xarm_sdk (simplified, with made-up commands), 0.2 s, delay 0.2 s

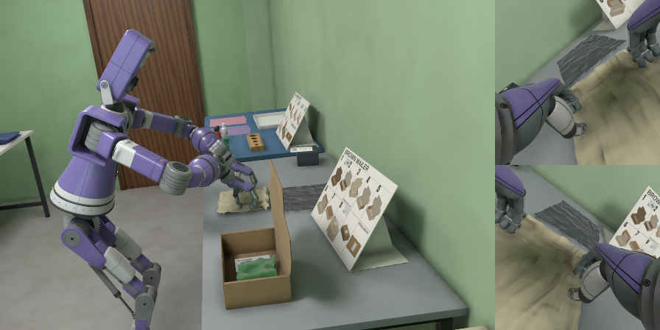R 551 -56 24, 0 0 -100, 100 -9 1, 30, tips 15 24 124, 21 69 125, 4 70 125, -13 70 122. L 565 117 23, 1 0 -100, -100 9 -1, 29, tips 15 -25 124, 21 -69 125, 4 -69 125, -12 -70 122. Base. Camera 492 -1744 779, 5 94 -33, 99 -8 -9
right.set_servo_cartesian([551.0, -56.0, 23.5, 179.7, 0.1, 85.1])
right.set_gripper_position(266)
right.move_thumb(15.2, 24.4, 124.3)
right.move_index(21.1, 69.5, 125.3)
right.move_middle(4.2, 69.5, 125.3)
right.move_ring(-12.8, 70.2, 121.7)
left.set_servo_cartesian([564.6, 117.0, 22.9, -179.5, 0.0, -95.2])
left.set_gripper_position(260)
left.move_thumb(15.1, -24.7, 124.0)
left.move_index(21.1, -69.0, 125.0)
left.move_middle(4.1, -69.3, 125.2)
left.move_ring(-12.3, -70.0, 122.0)
base.move(0.0, 0.0, 0.0)

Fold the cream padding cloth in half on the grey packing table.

right.set_servo_cartesian([551.0, -55.8, 14.7, 179.6, 0.0, 85.1])
right.set_gripper_position(269)
right.move_thumb(15.3, 24.1, 124.4)
right.move_index(21.1, 69.3, 125.6)
right.move_middle(4.2, 69.7, 125.7)
right.move_ring(-12.8, 70.1, 121.7)
left.set_servo_cartesian([565.0, 116.7, 14.4, -179.4, 0.0, -95.2])
left.set_gripper_position(259)
left.move_thumb(15.3, -24.7, 123.9)
left.move_index(20.7, -68.6, 125.3)
left.move_middle(4.0, -69.9, 125.2)
left.move_ring(-12.3, -69.9, 122.0)
base.move(0.0, -0.2, 0.0)
